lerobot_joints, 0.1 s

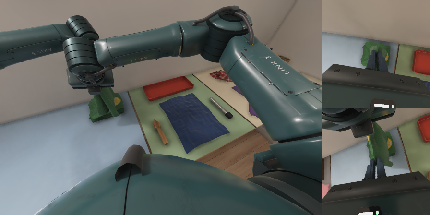R joints 105 0 -95 93 -115 69 -86, 482 156 252, 58 30 -75, 20 -95 -23, 7. L joints 103 29 -97 86 -115 88 65, 612 187 252, 50 30 -81, 21 -95 -22, 7. Torso joints 382. Base. Head -12 48. Camera 106 -16 508, 65 -14 -74, -21 -98 0
{"right_j1.pos": 104.7, "right_j2.pos": -0.4, "right_j3.pos": -95.2, "right_j4.pos": 92.8, "right_j5.pos": -115.0, "right_j6.pos": 68.9, "right_j7.pos": -85.8, "right_grip.pos": 6, "left_j1.pos": 102.5, "left_j2.pos": 29.1, "left_j3.pos": -96.6, "left_j4.pos": 85.8, "left_j5.pos": -114.9, "left_j6.pos": 88.5, "left_j7.pos": 64.8, "left_grip.pos": 6, "t1.pos": 381.8, "forward.pos": 0.0, "left.pos": 0.0, "turn_left.pos": 0.0, "pan.pos": -12.1, "tilt.pos": 48.1}

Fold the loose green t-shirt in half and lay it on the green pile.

{"right_j1.pos": 103.7, "right_j2.pos": -2.9, "right_j3.pos": -95.1, "right_j4.pos": 88.9, "right_j5.pos": -116.3, "right_j6.pos": 66.1, "right_j7.pos": -87.1, "right_grip.pos": 6, "left_j1.pos": 102.6, "left_j2.pos": 30.5, "left_j3.pos": -97.6, "left_j4.pos": 84.8, "left_j5.pos": -116.6, "left_j6.pos": 88.3, "left_j7.pos": 63.7, "left_grip.pos": 5, "t1.pos": 381.8, "forward.pos": 0.0, "left.pos": -0.1, "turn_left.pos": 0.0, "pan.pos": -12.1, "tilt.pos": 48.0}
